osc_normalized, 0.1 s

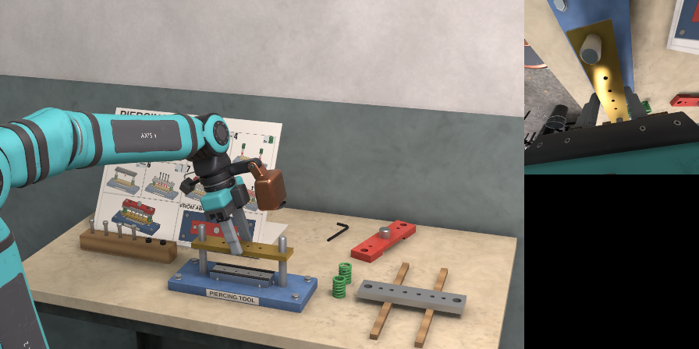R 478 -145 102, 2 -33 -94, 100 6 0, 44. Camera -814 -769 776, 86 38 -35, 40 -92 -1

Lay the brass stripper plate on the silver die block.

[0.000, 0.000, -0.055, 0.000, 0.000, 0.000, 0.38]
